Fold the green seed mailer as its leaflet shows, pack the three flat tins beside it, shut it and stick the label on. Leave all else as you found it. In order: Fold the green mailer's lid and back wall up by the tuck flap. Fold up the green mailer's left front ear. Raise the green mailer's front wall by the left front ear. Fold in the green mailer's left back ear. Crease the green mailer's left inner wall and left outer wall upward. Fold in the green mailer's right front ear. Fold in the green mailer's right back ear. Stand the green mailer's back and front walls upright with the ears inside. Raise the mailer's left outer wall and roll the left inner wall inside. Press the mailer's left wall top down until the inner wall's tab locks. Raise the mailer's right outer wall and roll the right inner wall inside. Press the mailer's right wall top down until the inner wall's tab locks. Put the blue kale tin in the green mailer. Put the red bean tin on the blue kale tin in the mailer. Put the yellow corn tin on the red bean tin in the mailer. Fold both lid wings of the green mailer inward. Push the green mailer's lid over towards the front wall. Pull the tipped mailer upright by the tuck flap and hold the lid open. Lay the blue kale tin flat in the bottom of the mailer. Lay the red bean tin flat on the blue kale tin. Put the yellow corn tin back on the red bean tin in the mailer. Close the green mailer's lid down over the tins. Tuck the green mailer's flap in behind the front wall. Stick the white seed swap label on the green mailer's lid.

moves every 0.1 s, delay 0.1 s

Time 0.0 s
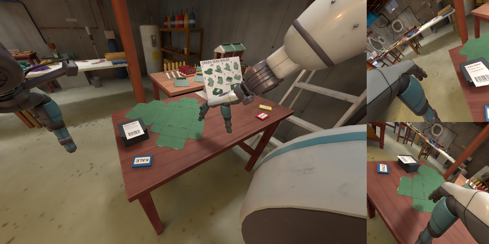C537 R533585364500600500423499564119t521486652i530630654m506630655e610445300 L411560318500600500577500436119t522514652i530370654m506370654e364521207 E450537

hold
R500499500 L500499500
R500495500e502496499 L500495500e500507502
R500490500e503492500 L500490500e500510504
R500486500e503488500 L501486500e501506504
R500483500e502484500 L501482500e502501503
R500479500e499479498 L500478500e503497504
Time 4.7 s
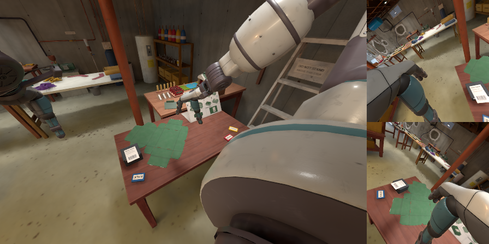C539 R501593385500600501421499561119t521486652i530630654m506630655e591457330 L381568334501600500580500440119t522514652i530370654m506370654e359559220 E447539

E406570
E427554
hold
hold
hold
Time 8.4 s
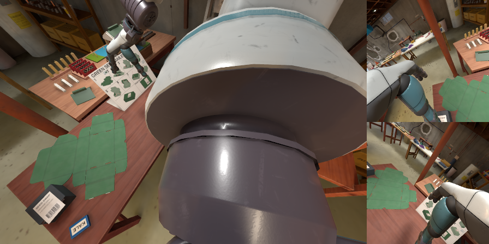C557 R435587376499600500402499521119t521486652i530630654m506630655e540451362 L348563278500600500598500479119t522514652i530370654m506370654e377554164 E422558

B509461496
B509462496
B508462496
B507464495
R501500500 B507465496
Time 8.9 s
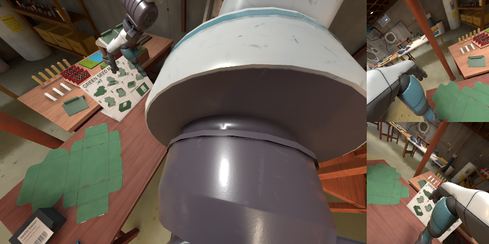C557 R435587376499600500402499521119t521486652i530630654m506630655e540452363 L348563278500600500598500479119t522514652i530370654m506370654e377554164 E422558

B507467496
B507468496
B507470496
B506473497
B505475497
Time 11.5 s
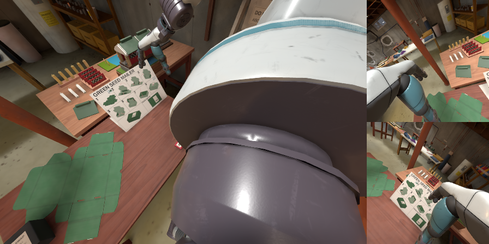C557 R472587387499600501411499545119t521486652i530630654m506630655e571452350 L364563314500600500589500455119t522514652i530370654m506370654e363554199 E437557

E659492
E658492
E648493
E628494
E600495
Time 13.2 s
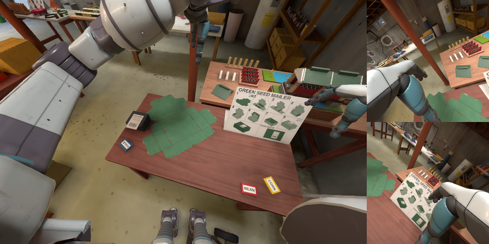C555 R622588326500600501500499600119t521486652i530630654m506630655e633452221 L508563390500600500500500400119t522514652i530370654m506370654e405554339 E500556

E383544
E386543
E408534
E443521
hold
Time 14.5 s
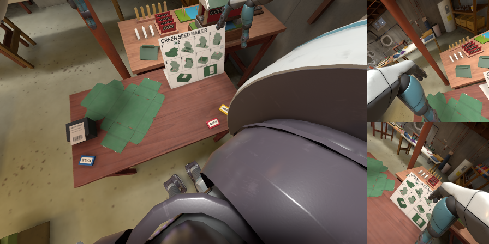C568 R548585384500600501443499582119t521486652i530630654m506630655e617449304 L418560372500600500557500418119t522514652i530370654m506370654e362551271 E465569

E584465
E606455
E609454
E592461
E559475
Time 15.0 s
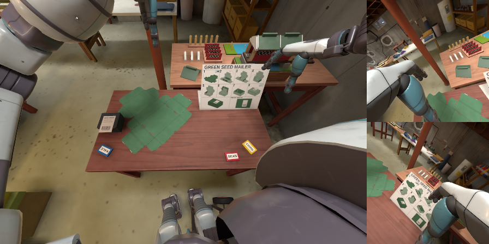C558 R601587350500600501480499598119t521486652i530630654m506630655e633451249 L476562390500600500520500402119t522514652i530370654m506370654e386554319 E488559

hold
hold
hold
hold
hold
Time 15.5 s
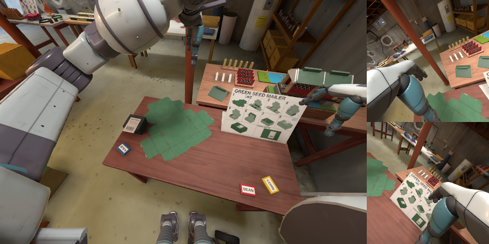C553 R622588325500600501500499600119t521486652i530630654m506630655e633453220 L508564390500600500500500400119t522514652i530370654m506370654e405555338 E500554

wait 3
R499501501
R499502503
R498503504500499500500
R497504505
R496505506501499499500e515516497
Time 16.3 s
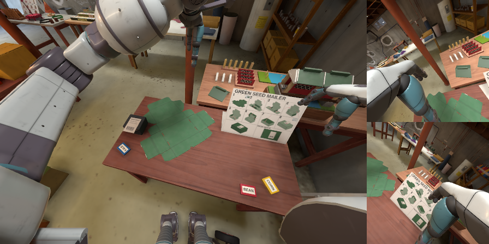C553 R622589326500600501500499600119t521486652i530630654m506630655e634454220 L508564390500600500500500400119t522514652i530370654m506370654e405555339 E500554

R496505508501498499500e519520495
R495505508e519521497
R494506509501498499500e519521500
R492507511501498499500e520525500
R491507512501498499500e521528501
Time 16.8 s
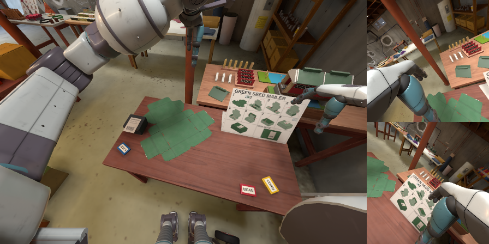C553 R619592331502600502497498600119t521486652i530630654m506630655e642463220 L508564390500600500500500400119t522514652i530370654m506370654e405555339 E500554

R490507512500498500500e522530502
R490504513501497499500e522532500
R489506513501497499500e523536503
R487507513501497499500e522539505
R487504514e521539504
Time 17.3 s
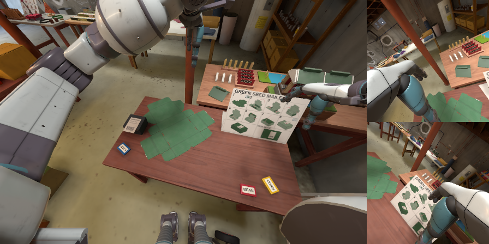C553 R613596338503600503491497600119t521486652i530630654m506630655e656483222 L508564390500600500500500400119t522514652i530370654m506370654e405555339 E500554

R486504514501497500500e519540506
R485503514501496500500e518543507
R484502513500497500500e518546508
R484501513500497499500e516546509
R484500512500497499500e514546510
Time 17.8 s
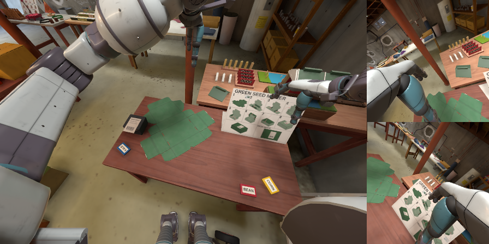C553 R605597344503600504487497599119t521486652i530630654m506630655e664501225 L508564390500600500500500400119t522514652i530370654m506370654e405555339 E500554

R484501511500496500500e511545511
R484497511500496500500e509544511
R483499509500496500500e507546513
R484497509500497500500
R484497508499496501500
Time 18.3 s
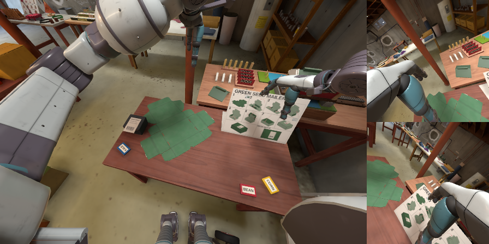C553 R597597350503600504480497598119t521486652i530630654m506630655e670525231 L508564390500600500500500400119t522514652i530370654m506370654e405555339 E500554

R485496507499496501500
R486495507500496500500
R486495505500496500500
R487496504499496501500
R488496503499497501500e495535514
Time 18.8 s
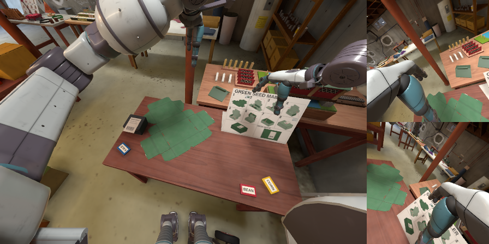C553 R589594353502600503473498596119t521486652i530630654m506630655e670547238 L508564390500600500500500400119t522514652i530370654m506370654e405555339 E500554

R489496503499497500500e494534515
R490496502499497500500e494531513
R491495502499497501500e494525512
R492497501499497501500e494523510
R493497501499497500500e494519511
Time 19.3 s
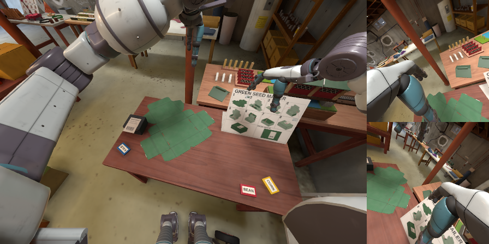C553 R584592354500600501467500595119t521486652i530630654m506630655e667563245 L508564390500600500500500400119t522514652i530370654m506370654e405555338 E500554

R494496501500497500500e495516508
R495498500e495514506
R497499500499499500500e496510506
R498498500e497506505
R499500500
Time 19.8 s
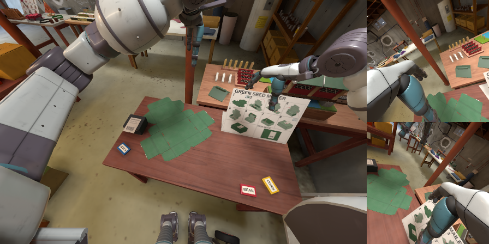C553 R581591355500600500464500593119t521486652i530630654m506630655e664571249 L508563390500600500500500400119t522514652i530370654m506370654e405555339 E500554

hold
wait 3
Li499500500m500502500
Li497500500m500524498
Li495500500m500553482
Li493500499m502566454
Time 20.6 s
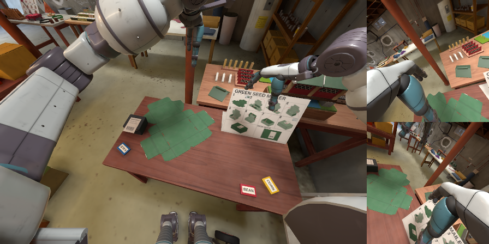C553 R581591355500600500464500593119t521486652i530630654m506630655e664572250 L508564390500600500500500400119t522514652i529370654m506376654e405555339 E500554

Lm503548449
Lm502522463
Lm501506485
Lm500502492
Lm500500494
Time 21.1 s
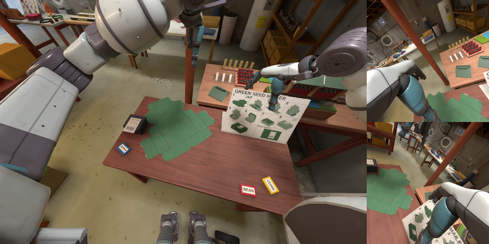C553 R581591355500600500464500593119t521486652i530630654m506630655e664572250 L508564390500600500500500400083t522514652i522374654m508446598e405555339 E500554

Ri499500500m500498500
Ri497500500m500476498
Ri494500500m500446482
Ri493500499m502433454
Rm503452448
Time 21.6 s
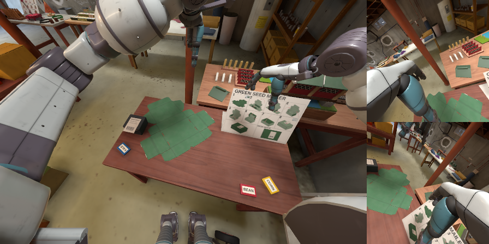C553 R581591355500600500464500593109t521486652i527630653m505603651e664572250 L508564390500600500500500400084t522514652i522374654m508445593e405555339 E500554

Rm502479463
hold
Rm500498492
Ri499499500m500500494 Li500501500
R495505502500499501500t500503501i499496500 L496508503500498500500t500497501i500504501e493496498
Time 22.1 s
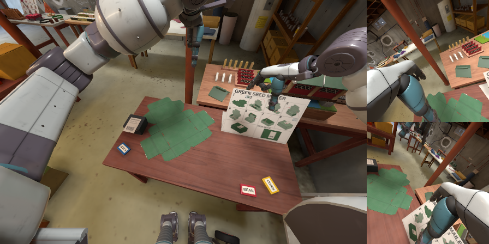C553 R581591355500600500464500593083t521486652i522626654m508554597e664572250 L508564390500600500500500400084t522514652i522374654m508445593e405555339 E500554

R488513505499497503500t500507501i500493500 L489520507500496500500t500493501i500506500e484494495
R483519508498497504500t500510501i500493499 L483529510500495500500t500490501i499506499e481502493
R482520509498497504500t500511501i500493499 L481532511500494500500t499489501i499507499e484511492
R482520509498497503500t500510500i500493499 L482532511500494500500t500490500i500508499
R483520508498497503500t500510500i500492500 L482531510500494500500t500490500i500509500
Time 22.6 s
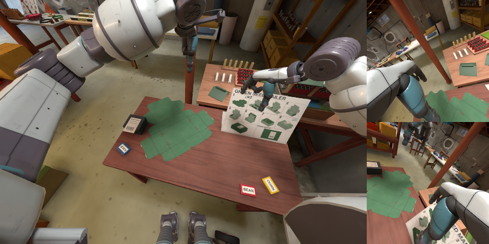C553 R575597357495600497460500592067t522497653i521614655m508555593e661579254 L503574393500600500507500400068t522503653i521386655m508445593e399556336 E500554

R484520507498497504500t500511500i500490496 L483531509500494500500t500489500i500510496
R484520507498497504500t500509498i501489490 L483532510500494500500t500491499i501510490
R483521508498497504500t500510493i502490485 L483532511501494500500t500490493i502510485
R482521509498497504500t502510487i503491485 L482533510500494500500t502490487i503509485e489513492
R482520509498497503500t502511482i502491490 L482531510500494500500t502490484i501504492e489511492
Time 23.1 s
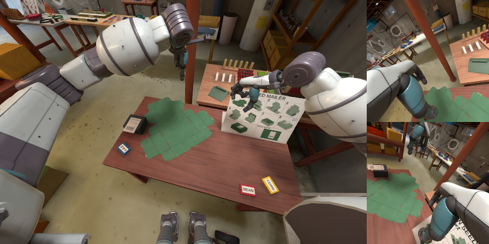C553 R565608361489599493455501589042t522513651i523597645m508555593e654590260 L493591399500600500518500402043t522487652i523403645m508445593e393565332 E500554

R482520508498497503500i502491496 L482531511500495500500t502494487i501504496e491513492
R483521507498497504500t500507492i501490499 L483532510501495500500t501495492i501504499e493514492
R483521507498497504500t500508498i501495500 L483533510501494500500t500496496e493514492
R483520508498497504500t500510499i500496500 L483531510501494500500t500496498i500502499
R483521508498497504500 L483532510500494500500
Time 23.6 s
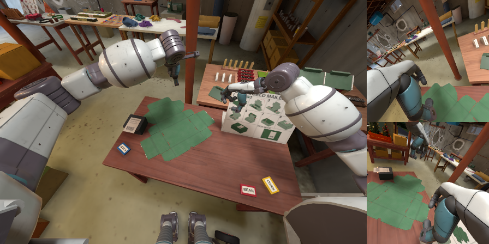C553 R556619365483598488450502586021t524527633i526583635m508555593e647600265 L484608404500600500528500404027t524475634i525411636m508445593e389572327 E500554

R483521508498497503500t500502500 L482533510500494500500t500502502
R482521508499497503500t500501500 L483533510500494500500t500499500
R483521508499497504500t500501500 L483533510500494500500
R483522508498497504500t501501499i501497499m500500499 L483533510501494500500
R482523508498497504500t500501500i500499500m501500500 L482534510501494500500
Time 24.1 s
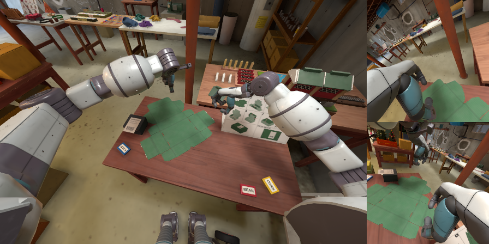C553 R546630369478596483445501583013t524534633i526582635m508555593e640608269 L475626410501600499539499408024t524473633i525412635m508445593e387580323 E500554

R482524508498497504500 L482536510501494500500
R482526507498497503500m500500501 L482537510500494501500
R482526507498497503500i500501500 L483538509500494501500
R482526507499497504500 L485538509501495500500
R482527506498497504500 L486540507501495500500
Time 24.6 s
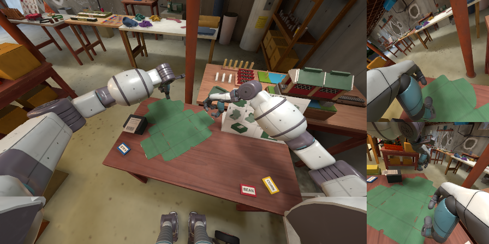C553 R537643373473594478440501580012t524535633i526581635m509555593e631616274 L465645415500600499549499413024t524472633i525412635m508445593e387588320 E500554

R484528506498497504500 L489540505501496500500e504513495
R487527506498497504500 L492539504e504512496
R489529504499498503500 L495539503e505513495
R491529503500499501500 L497540501e507515495
R494528502 L499537500e508514496
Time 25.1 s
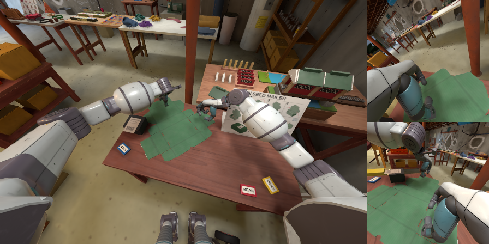C553 R528658376467590472435500576012t524535633i526581635m508555593e622623276 L460666418500600500553500415024t524472633i525412635m508445593e389596317 E500554

R497528501 L500538499e509515496
R498529499 L500529499
R500528501 L500513500
R500527501
R500529499
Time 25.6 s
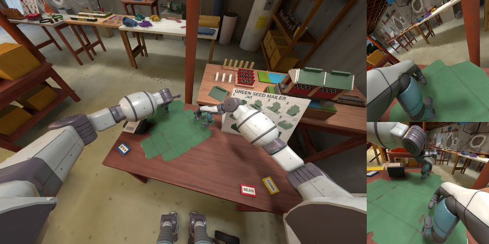C553 R526673376467590473435499576012t524535633i526581635m508555593e617628274 L460681417500600500553500415024t524472633i525412635m508445593e393602315 E500554

R500522499
hold
hold
hold
hold
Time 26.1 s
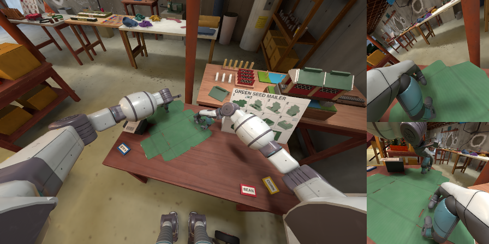C553 R527681377467591473435499576012t524535633i526581635m508555593e615630273 L460681418500600500553500415024t524472633i525412635m508445593e393602315 E500554

R500500500
R500501500 L500501500
R499506498 L500505499
R498511497 L499510498
R498513496 L499513498
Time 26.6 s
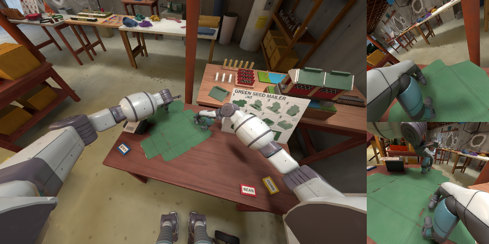C553 R526683376467591473435499576012t524535633i526581635m508555593e615630273 L460683417500600500553500415024t524472633i525412635m508445593e393602315 E500554

R498511497 L499511499
R498506498 L500506499
hold
Rt500500501 Li500500501
hold
R499505497500501500500t500500502 L502503500499501500500
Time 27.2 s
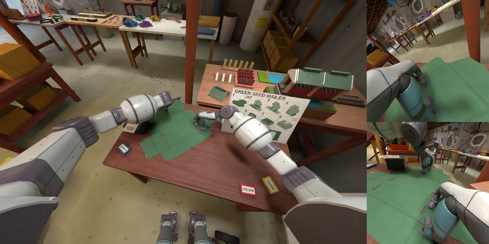C553 R526686376468591473435500576012t524536632i526581635m508555593e614631272 L459686417500600501553501415024t524472633i525411634m508445593e394604314 E500554

R500505488500505500500 L510503499499505500500
R502505478500509501500t500499502 L519503499499509500500i500500502
R503504472500511501500t500497503 L523503498499511500500e504498504
R504504472500511500500t500495503 L524503496499511500500e503498504
R503504472500510500500i499501501 L522504493499510500500e502499502
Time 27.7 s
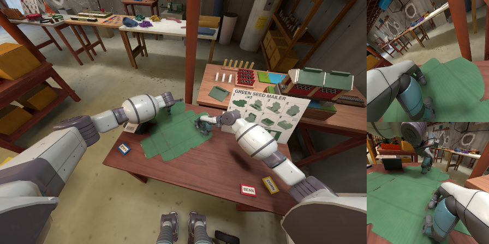C553 R527686367464591477445500584007t524539632i526581635m508555593e618632263 L466686417500600501543501410023t524472633i525412634m508445593e395603315 E500554

R503504472500509501500t499492503 L520504491499509499500i500499502
R502504471500508501500t499491504 L519504490499509499500
R502504473500507500500 L517504490499508500500
R502504483499505500500t499490504 L511504493499505500500i499498502
Rt499490504 Li499497503
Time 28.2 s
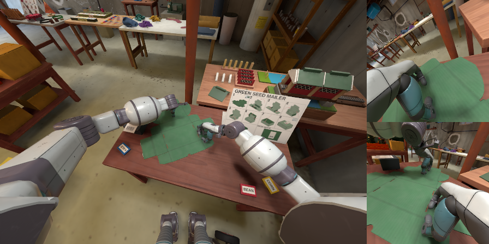C553 R528686355461591483458499591008t525539632i526581635m508555593e624633247 L476686413500600501529501404023t524472633i525413634m508445593e395603316 E500554

R500504498t499490504 Li499496503
Rt499493502i500500501
Rt499498500i500497499m500500498 L500501501498499500500t500501500i499493503
R500505498499499504500t500501499i501495498m500499496 L500490505496497499500t500505502i498488504
R500506498497500507500t500503499i501494498 L500480512494495498500t497506505i496484508
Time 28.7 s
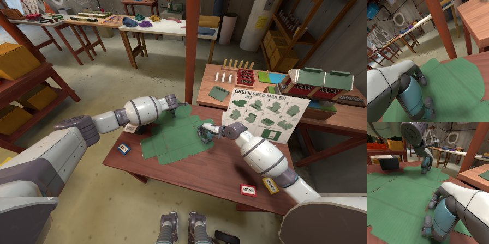C553 R528686354459590482459499591008t525538631i526579634m508554591e624633245 L476684412501600499530498405026t524474633i524409637m508445593e396603316 E500554

R501506499496500508500i501497499m500500496 L504477524492495498500i498491505e517484518
R500506499496500508500t499501501i500501500m500500496 L507484533491496498500t498503503i500500502e528484523
R500507500496500509500t499499502i499503501m500500496 L509491541491498497500t500502502i501505499e536486524
R499507500496500509500t499498502m500500496 L509497544492500497500e542488523
R499508500496500508500t499497502i499503501 L510498547493500497500t501501501e550487523
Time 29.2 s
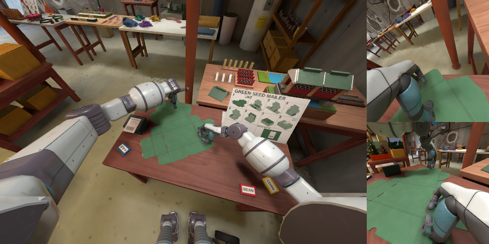C553 R528686354447581476459499591005t526539631i527577633m508554585e624633245 L479677429506598484534482408035t522480639i523404641m508445593e411596327 E500554

R499509499496500508500m500501500 L509501545494500498500t501500500e555487522
Ri499503502m500500503 L507508534495500498500
Rm500500504 L504512522497500499500
L501509511
Rt498497503m500500503
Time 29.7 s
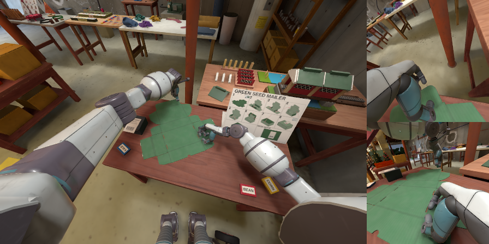C553 R528686354441577474459499591006t526539630i527577633m508554587e624633245 L483680444509596474533473410035t523480639i523404641m508445593e434591335 E500554

Ri499504502
Rm500500502
hold
Rm500500501
Rm500500501 L500502502
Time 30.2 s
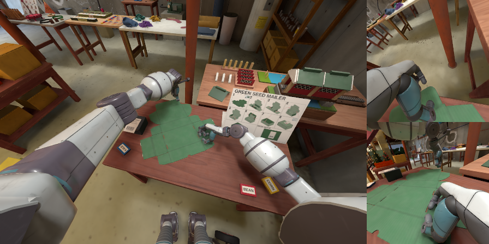C553 R528686354441577474459499591006t526539631i527577633m508554590e624633245 L483680444509597476534474409035t523480639i523404641m508445593e433591334 E500554

hold
hold
L500502501
L500508501
L500514501
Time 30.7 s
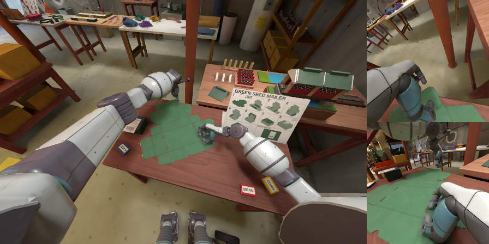C553 R528686354442577474459499591006t526539631i527577633m508554590e624633245 L483680444509597476534474409035t523480639i523404641m508445593e434591335 E500554

Rm500500501 L500517502
L500515501
L502510493499500500500
L505503486498500499500
L505496485497500499500
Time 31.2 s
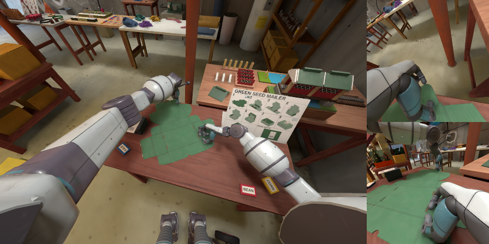C553 R528686354441577474459499591006t526539631i527577633m508554591e624633245 L483686442509596474534473410034t523479639i523404641m508445593e437594334 E500554

L504490487496500498500
L505479491495500498500
L503469493494500498500e487486505
L505460491495500498500
L505456487496500499500i500503499
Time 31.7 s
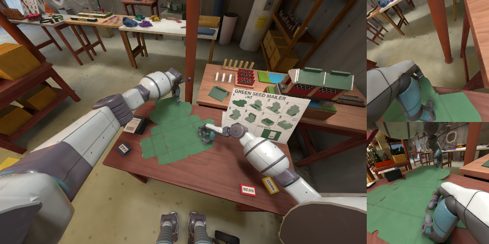C553 R528686354441577474459499591006t526539631i527578633m508554591e624633245 L486675436512594468533466412036t523479639i523402641m508445593e429593333 E500554

L507455483
L508455481i500506499
L509457478500501500500i500508499e475488499
L510459476502501500500e476488499
L511461472503500501500i501511498m500500501e477491497
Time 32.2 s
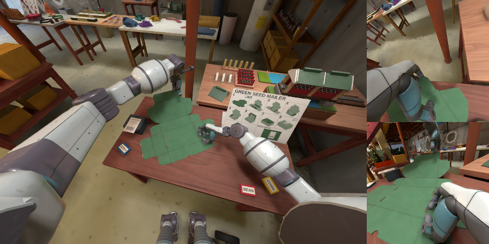C553 R528686354441577474459499591006t526539631i527578633m508554591e624633245 L489651427512594468533466412037t523479639i522398642m508446592e416586334 E500554

L512464469504500501500i502513497e480493497
R498508498 L514467466504501502500i502514497
L515470464504501502500i502516496m500498502
L516472462504501501500i502517496
L516475461503500500500i502518495
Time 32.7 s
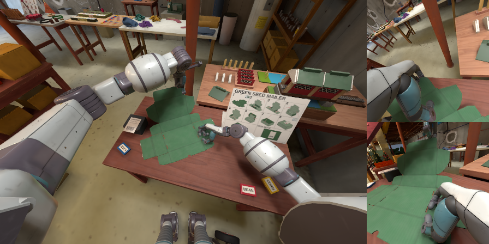C553 R528686354441577474459499591006t526539631i527578633m508554591e624633245 L495632411507597479534478409037t523479639i522397642m509448591e405582332 E500554

L516478459i502520495e494497499
L517482457i503521494
L517486455498501499500i503522494
L517490454i503523493
L517493454i503524492m500496504e501496502
